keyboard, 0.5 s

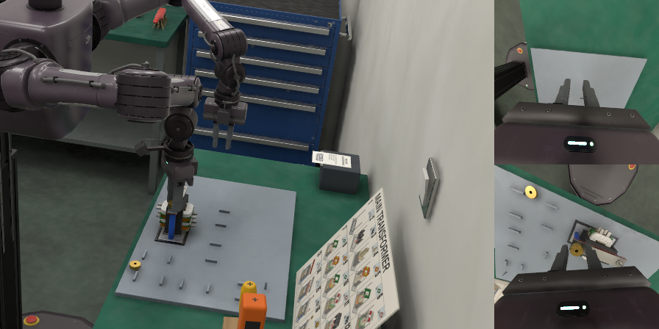R -74 858 1432, -1 100 0, -36 0 93, 32. L 28 828 1716, 0 100 0, 99 0 -11, 24. Base. Camera 975, 5 46 89, 99 -12 0

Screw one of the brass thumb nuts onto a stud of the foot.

R> r1 w1 q48
